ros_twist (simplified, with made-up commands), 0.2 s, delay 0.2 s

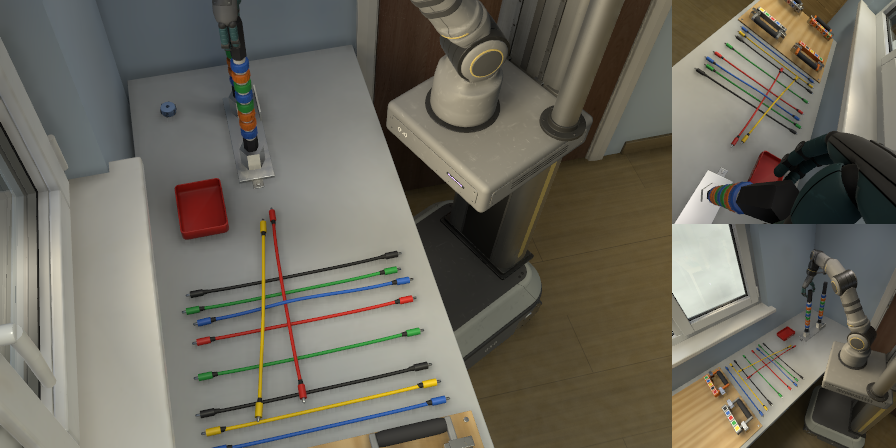R 393 -289 392, -23 -26 -94, 63 69 -35, 44, tips 12 11 104, 20 67 105, 6 67 105. Base. Camera 915 683 1344, -35 -45 -82, -79 61 0

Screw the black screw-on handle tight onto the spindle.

twist: {linear: {x: -0.006, y: 0.001, z: 0.000}, angular: {x: 0.00, y: -0.01, z: 1.42}}
gripper: {position: 0.034}
thumb: {thumb_x: 0.000, thumb_y: 0.018, thumb_z: 0.000}
index: {index_x: 0.002, index_y: -0.023, index_z: 0.000}
middle: {middle_x: 0.000, middle_y: -0.019, middle_z: 0.000}
cmd_vel: {linear: {x: 0.000, y: 0.000}, angular: {z: 0.00}}
